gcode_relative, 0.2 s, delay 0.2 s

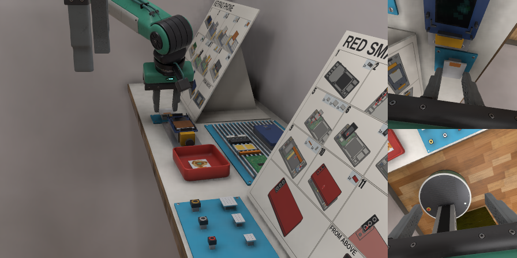R 368 -146 256, 0 0 -100, 0 -100 0, 110. L 433 367 35, -9 45 -89, -98 -19 0, 34. Camera 482 -724 356, 2 94 -33, 100 -2 0

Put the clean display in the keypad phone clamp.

T2 G91 G1 X9.2 Y-26.1 Z14.0 A-0.6 B-0.6 C-0.1 S31.3
